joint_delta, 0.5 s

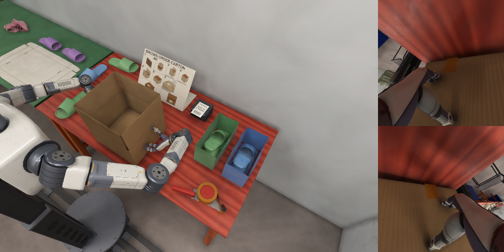R joints 50 46 -68 62 127 -91 110, 504 -217 146, -4 100 -3, -59 -5 -81, 96, tips 14 -12 123, 21 101 126, 5 106 125, -13 107 121, -28 105 102. L joints 41 40 -54 72 117 -85 123, 501 134 146, 0 -100 -2, 59 -2 81, 96, tips 16 11 122, 21 -105 125, 4 -106 125, -12 -106 122, -28 -104 102. Torso joints 791. Base. Camera 38 -740 1200, 50 30 -81, 55 -83 3

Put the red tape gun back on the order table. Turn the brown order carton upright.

R502459490425495463493500t501500500i500504498m500499500r500500500l500500501 L508471486439498467493500t498497501i500499500m500500500r500501500l500500500 B500500500
